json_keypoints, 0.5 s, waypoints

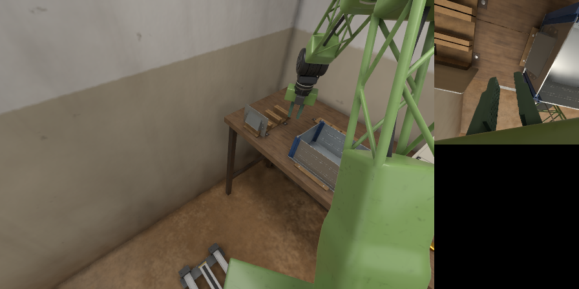R 764 89 155, 0 0 -100, -13 -99 0, 24. Camera 17 217 706, 66 19 -73, 28 -96 0
{"arm": {"points": [763.6, 89.4, 275.2, 766.8, 111.1, 155.1, 760.9, 67.5, 155.2]}}

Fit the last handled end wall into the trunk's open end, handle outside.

{"arm": {"points": [789.6, 197.3, 266.4, 777.5, 216.1, 146.5, 801.1, 178.9, 146.3]}}
